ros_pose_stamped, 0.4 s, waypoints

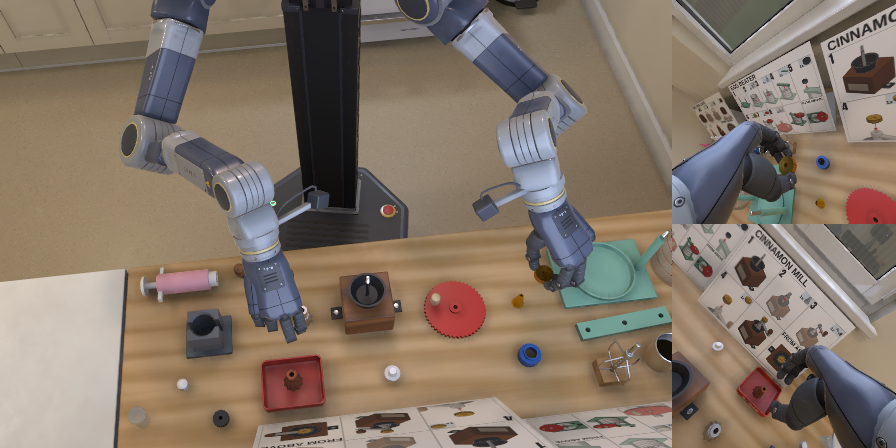R 605 18 989, 1 0 -100, 92 40 1, 32, tips 15 24 124, 24 70 125, 6 70 125, -10 40 66, -22 40 59. L 523 412 1043, 0 0 -100, -71 -71 0, 20, tips 15 -30 124, 24 -65 125, 6 -65 125, -11 -43 56, -22 -42 51. Base. Camera 995 147 1929, -51 -6 -85, -9 100 -2
right_pose: {position: {x: 0.6047, y: 0.0183, z: 0.9892}, orientation: {x: 0.547, y: 0.837, z: 0.003, w: 0.002}}
right_gripper: {position: 0.0317}
right_thumb: {thumb_x: 0.0151, thumb_y: 0.0237, thumb_z: 0.1240}
right_index: {index_x: 0.0237, index_y: 0.0704, index_z: 0.1252}
right_middle: {middle_x: 0.0062, middle_y: 0.0704, middle_z: 0.1252}
right_ring: {ring_x: -0.0099, ring_y: 0.0403, ring_z: 0.0657}
right_little: {little_x: -0.0217, little_y: 0.0398, little_z: 0.0588}
left_pose: {position: {x: 0.5231, y: 0.4117, z: 1.0431}, orientation: {x: 0.924, y: -0.382, z: 0.001, w: 0.001}}
left_gripper: {position: 0.0204}
left_thumb: {thumb_x: 0.0147, thumb_y: -0.0297, thumb_z: 0.1243}
left_index: {index_x: 0.0238, index_y: -0.0651, index_z: 0.1253}
left_middle: {middle_x: 0.0058, middle_y: -0.0652, middle_z: 0.1250}
left_ring: {ring_x: -0.0105, ring_y: -0.0429, ring_z: 0.0556}
left_little: {little_x: -0.0220, little_y: -0.0417, little_z: 0.0505}
base: {forward: 0.0000, left: 0.0000, turn_left: 0.000}

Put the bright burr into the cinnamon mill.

right_pose: {position: {x: 0.5362, y: 0.0217, z: 0.9440}, orientation: {x: 0.523, y: 0.852, z: 0.000, w: 0.000}}
right_gripper: {position: 0.0312}
right_thumb: {thumb_x: 0.0152, thumb_y: 0.0237, thumb_z: 0.1240}
right_index: {index_x: 0.0236, index_y: 0.0708, index_z: 0.1252}
right_middle: {middle_x: 0.0062, middle_y: 0.0701, middle_z: 0.1252}
right_ring: {ring_x: -0.0099, ring_y: 0.0403, ring_z: 0.0658}
right_little: {little_x: -0.0208, little_y: 0.0388, little_z: 0.0599}
left_pose: {position: {x: 0.5229, y: 0.4115, z: 1.0431}, orientation: {x: 0.924, y: -0.382, z: 0.001, w: 0.000}}
left_gripper: {position: 0.0054}
left_thumb: {thumb_x: 0.0157, thumb_y: -0.0403, thumb_z: 0.1219}
left_index: {index_x: 0.0223, index_y: -0.0585, index_z: 0.1235}
left_middle: {middle_x: 0.0062, middle_y: -0.0601, middle_z: 0.1230}
left_ring: {ring_x: -0.0107, ring_y: -0.0431, ring_z: 0.0552}
left_little: {little_x: -0.0213, little_y: -0.0408, little_z: 0.0513}
base: {forward: 0.0000, left: -0.0001, turn_left: 0.000}
